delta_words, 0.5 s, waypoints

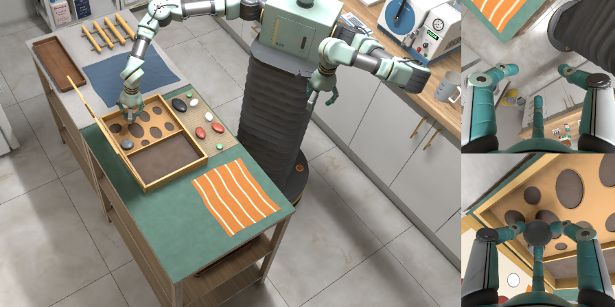R -304 1516 1276, -11 99 -7, 90 7 -43, 46, tips 0 -31 146, 26 15 146, -27 16 146. L 415 1182 1114, 0 100 0, -43 0 90, 73, tips 0 45 146, 39 -22 146, -39 -22 146. Base. Camera 1604, 7 81 59, 100 -9 0

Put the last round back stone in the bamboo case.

R left 67 down 10 near 15 tipnear 1 tipleft 2 close 15t500509497i489493496m512492496 L right 0 open 1t500500500i500500500m500500500 B500500500
